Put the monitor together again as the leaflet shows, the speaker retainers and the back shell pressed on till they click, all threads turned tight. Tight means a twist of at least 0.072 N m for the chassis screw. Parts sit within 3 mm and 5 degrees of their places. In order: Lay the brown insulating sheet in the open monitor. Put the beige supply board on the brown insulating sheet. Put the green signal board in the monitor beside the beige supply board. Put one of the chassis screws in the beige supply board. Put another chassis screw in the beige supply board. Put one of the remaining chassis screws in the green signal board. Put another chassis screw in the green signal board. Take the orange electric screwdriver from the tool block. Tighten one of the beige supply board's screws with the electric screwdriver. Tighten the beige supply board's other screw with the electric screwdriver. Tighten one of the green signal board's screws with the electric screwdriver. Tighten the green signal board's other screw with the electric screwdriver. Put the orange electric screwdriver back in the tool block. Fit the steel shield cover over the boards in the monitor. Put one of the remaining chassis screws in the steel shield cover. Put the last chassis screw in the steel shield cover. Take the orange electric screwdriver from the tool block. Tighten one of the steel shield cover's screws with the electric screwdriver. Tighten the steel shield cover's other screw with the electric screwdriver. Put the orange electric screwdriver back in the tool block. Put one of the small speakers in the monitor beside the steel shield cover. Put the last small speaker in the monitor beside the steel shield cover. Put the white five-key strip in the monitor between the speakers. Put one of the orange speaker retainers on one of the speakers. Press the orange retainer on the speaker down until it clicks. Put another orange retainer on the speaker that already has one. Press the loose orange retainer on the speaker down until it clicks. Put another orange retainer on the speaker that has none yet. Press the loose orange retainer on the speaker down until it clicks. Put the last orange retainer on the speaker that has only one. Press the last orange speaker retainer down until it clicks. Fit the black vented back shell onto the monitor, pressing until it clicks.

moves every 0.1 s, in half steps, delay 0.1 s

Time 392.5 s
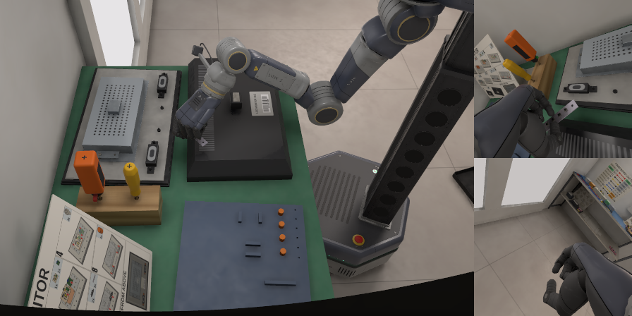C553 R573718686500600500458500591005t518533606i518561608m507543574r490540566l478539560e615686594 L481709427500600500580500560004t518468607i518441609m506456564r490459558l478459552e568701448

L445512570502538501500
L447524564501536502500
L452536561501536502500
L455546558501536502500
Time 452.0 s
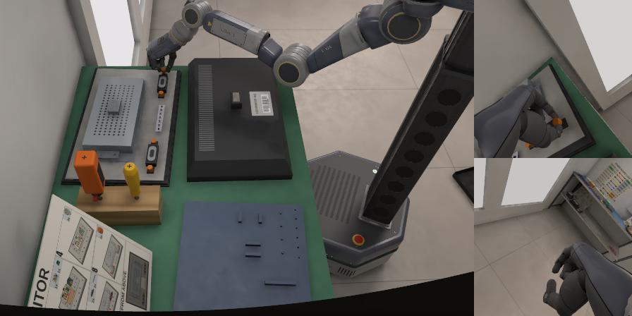C553 R573718686500600500458500591005t518533606i518561608m507543574r490540566l478539560e615685593 L455726505500600500600500500003t515468624i516443626m507456569r490459561l478460555e549685465

L502510499
L502510499
L501508498
hold
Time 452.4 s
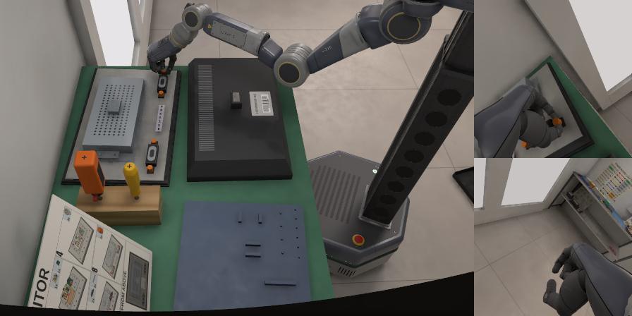C553 R573718686500600500458500591005t518533606i518561608m507543574r490540566l478539560e615685593 L455728505500600500600500500003t515468624i516443626m507456568r490459561l478460555e549685466

L503500497
hold
hold
Lt500497499
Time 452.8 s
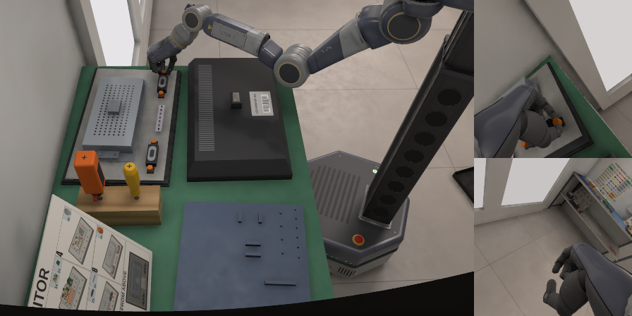C553 R573718686500600500458500591005t518533606i518561608m507543574r490540566l478539560e615685593 L455728505500600500600500500003t515468624i516443626m507456568r490459561l478460555e550686465

Lt500499500i500501500
Lt500501500i500499500
Lt500502500i500498500
Lt500504500i500497500
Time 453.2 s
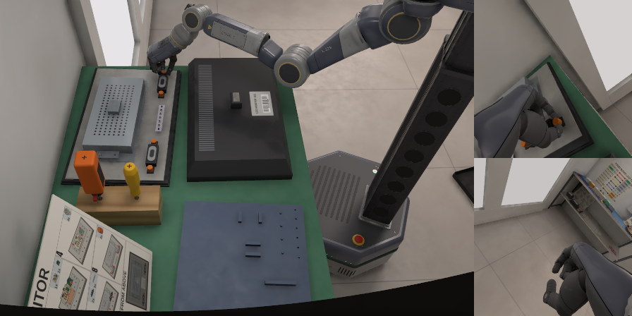C553 R573718686500600500458500591005t518533606i518561608m507543574r490540566l478539560e615685593 L455728505500600500600500500005t515469624i516442626m507456568r490459561l478460555e550686465

Lt500504500i499496500
Li499493500m500500501r500500501l500500501
Lt500499500m500500502r500500502l500500502
Lt500499501
